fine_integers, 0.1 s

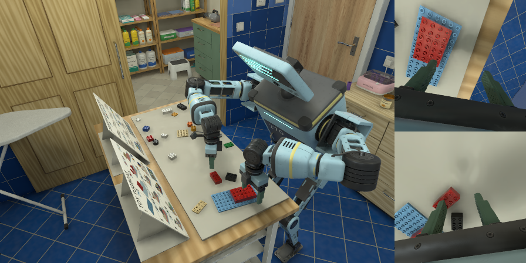R 477 -87 925, 0 0 -100, -64 -77 0, 51. L 471 173 950, 1 0 -100, 6 100 0, 82. Base. Camera 1001 691 1764, -41 -70 -58, -84 53 -5
47670,-8655,92496,-29530,10650,94,5134,47065,17317,94984,976,31344,17,8235,0,0,0

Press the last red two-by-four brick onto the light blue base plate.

49286,-14592,92696,-28767,12557,91,5134,47459,11195,94685,1386,31328,16,8235,-3,11,2
